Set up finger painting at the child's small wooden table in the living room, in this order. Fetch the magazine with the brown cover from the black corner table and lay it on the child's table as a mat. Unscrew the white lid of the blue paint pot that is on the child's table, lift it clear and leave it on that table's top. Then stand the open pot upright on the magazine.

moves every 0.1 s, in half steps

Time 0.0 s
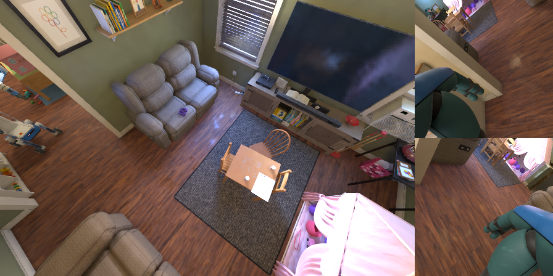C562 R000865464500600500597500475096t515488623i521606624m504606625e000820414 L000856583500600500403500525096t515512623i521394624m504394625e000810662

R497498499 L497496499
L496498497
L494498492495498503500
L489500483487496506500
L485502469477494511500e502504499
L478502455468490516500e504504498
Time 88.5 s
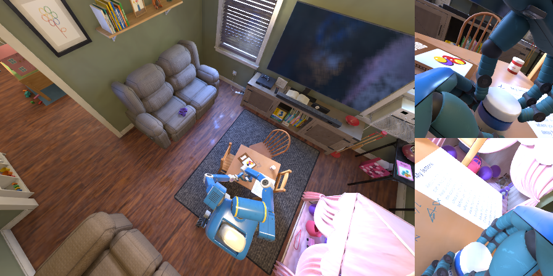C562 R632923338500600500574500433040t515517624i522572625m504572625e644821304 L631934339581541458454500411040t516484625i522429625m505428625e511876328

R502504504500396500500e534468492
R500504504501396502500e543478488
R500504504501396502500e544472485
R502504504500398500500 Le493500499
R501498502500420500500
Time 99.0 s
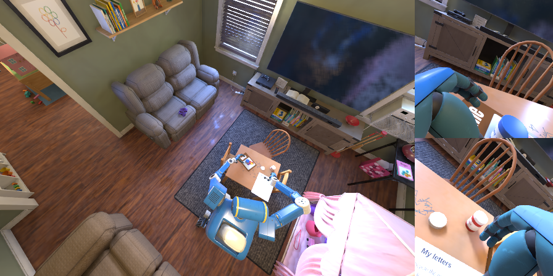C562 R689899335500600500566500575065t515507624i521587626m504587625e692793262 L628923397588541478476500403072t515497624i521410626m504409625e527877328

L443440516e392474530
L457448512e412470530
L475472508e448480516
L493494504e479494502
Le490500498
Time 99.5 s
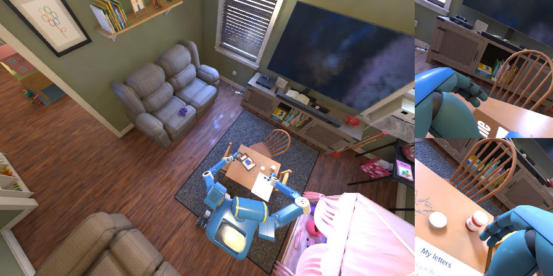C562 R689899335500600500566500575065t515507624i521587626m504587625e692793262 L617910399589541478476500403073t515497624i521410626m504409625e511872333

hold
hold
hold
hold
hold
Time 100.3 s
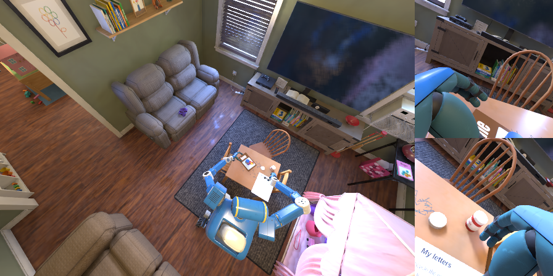C562 R689899335500600500566500575065t515507624i521587626m504587625e692793262 L617910399589541478476500403073t515497624i521410626m504409625e511873333

done
